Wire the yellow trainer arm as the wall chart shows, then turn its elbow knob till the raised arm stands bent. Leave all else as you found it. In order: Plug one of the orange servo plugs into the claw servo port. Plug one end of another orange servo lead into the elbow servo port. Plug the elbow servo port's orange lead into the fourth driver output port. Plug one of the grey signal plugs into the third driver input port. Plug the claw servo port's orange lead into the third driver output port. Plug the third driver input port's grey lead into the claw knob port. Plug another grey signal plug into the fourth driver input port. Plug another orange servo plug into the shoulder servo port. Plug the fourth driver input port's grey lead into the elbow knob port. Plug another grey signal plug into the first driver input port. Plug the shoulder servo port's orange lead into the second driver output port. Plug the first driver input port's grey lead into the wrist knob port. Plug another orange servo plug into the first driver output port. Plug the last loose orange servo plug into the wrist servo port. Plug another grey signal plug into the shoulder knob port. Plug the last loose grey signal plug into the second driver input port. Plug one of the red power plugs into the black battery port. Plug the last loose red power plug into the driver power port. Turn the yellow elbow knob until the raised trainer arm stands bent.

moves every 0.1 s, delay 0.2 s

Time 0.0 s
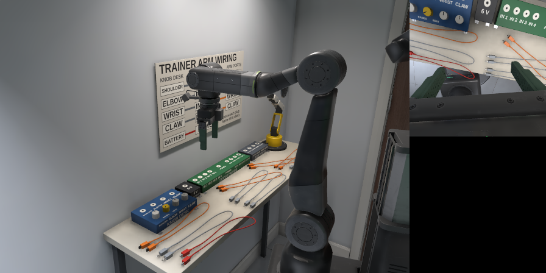C520 R506602507500600500534500594110e575532446

hold
B498497500
B493490500
B486480500
B479471500
B473463500
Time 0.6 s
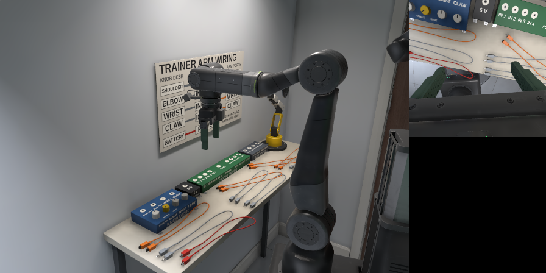C520 R508602509500600500534500594110e576532447

B468456501
B465451501
B463448500
B462448500
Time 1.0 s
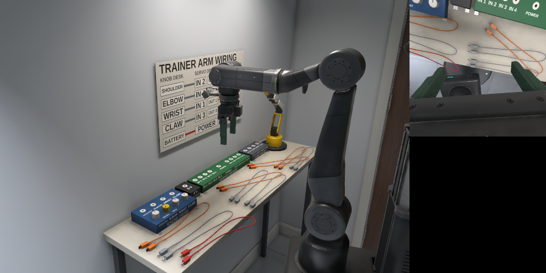C520 R523602519500600500534500594110e592532458

B463449501
B466452501
B469457500
R499500499 B474464500
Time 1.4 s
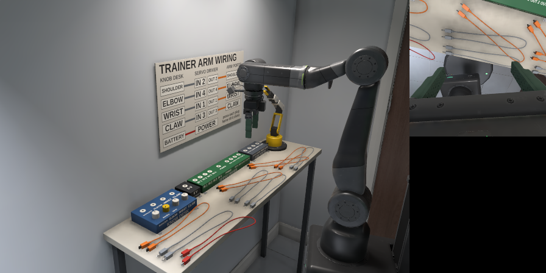C520 R547602535500600500533500594110e615532474

B480472500
B486481500
B493490500
hold
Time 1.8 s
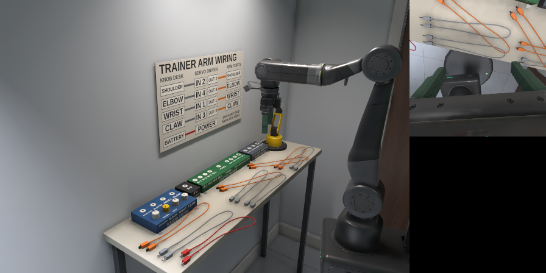C520 R564602547500600500533500594110e631532485

hold
hold
hold
R502501502499502500500
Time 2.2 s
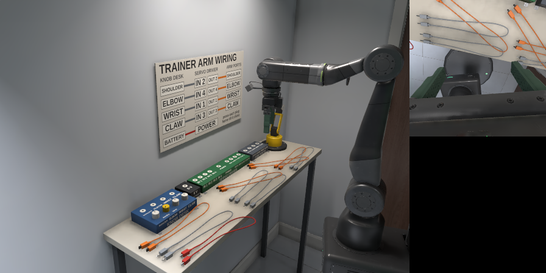C520 R565602548500600500533500594110e634532487

R503502504498505499500
R504504507495509499500
R506506510494513498500
R508507513493515498500
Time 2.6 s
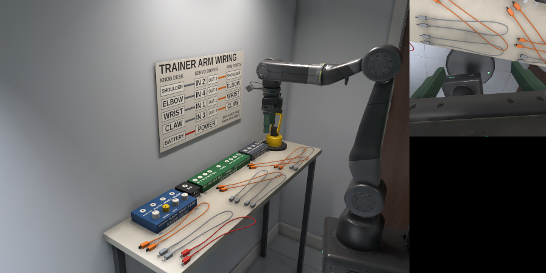C520 R566602549501600498538502592110e633532488

R508507513492516498500
R508507513492516498500
R508507513492516497460
R508507513492516497460
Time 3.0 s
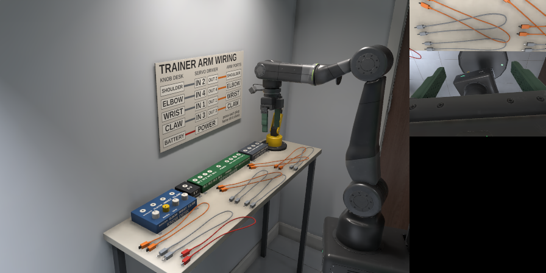C520 R569605554502599487556510582110e628532492

R507508513492516498460
R507507513493516498460
R508507513492516497460
R508507513492516498460
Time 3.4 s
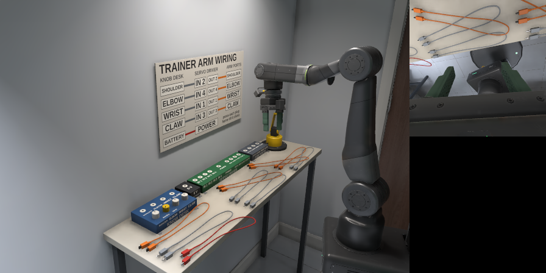C520 R572608560500597475575517564078e623533499

R508507513492516498460
R508507513493516497460
R508507513493516497464
R508507513492517498500
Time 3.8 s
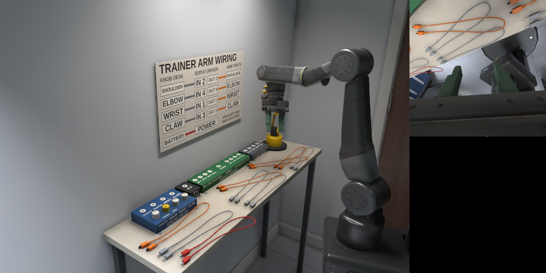C520 R576612567496592462590520539042e620535507

R508507513492516498500
R507507513492516498500
R507507512492516498500
R508507512493516498500
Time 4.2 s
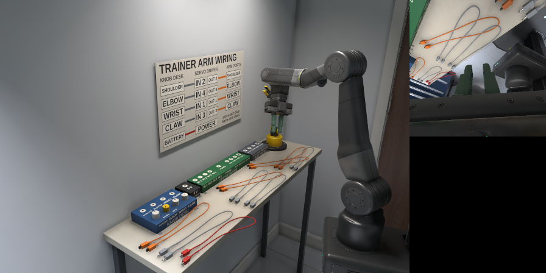C520 R579615573488588453597520513017e618538516

R508507512493516497500
R508507513492516498500
R507507513492516498500
R507506513492517498500
